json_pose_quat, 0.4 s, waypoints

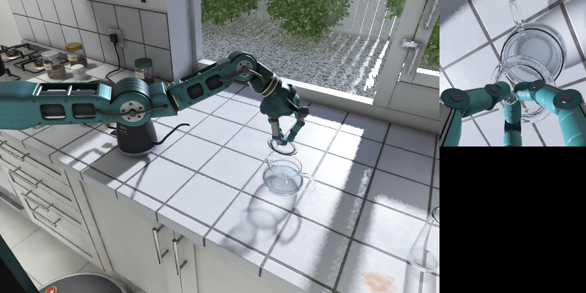R 801 -21 154, 25 -6 -97, -94 22 -26, 7, tips 0 -12 152, 9 5 151, -11 6 152. Camera 472 -651 641, 18 78 -60, 97 -23 0
{"arm": {"position": [0.801, -0.021, 0.154], "rotation": [0.082, -0.614, 0.778, -0.101], "gripper": 0.007, "thumb": [0.000, -0.012, 0.152], "index": [0.009, 0.005, 0.151], "middle": [-0.011, 0.006, 0.152]}}

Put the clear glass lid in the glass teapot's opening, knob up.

{"arm": {"position": [0.800, -0.049, 0.141], "rotation": [0.075, -0.598, 0.791, -0.106], "gripper": 0.000, "thumb": [0.000, -0.001, 0.147], "index": [-0.004, 0.002, 0.145], "middle": [0.006, 0.003, 0.144]}}
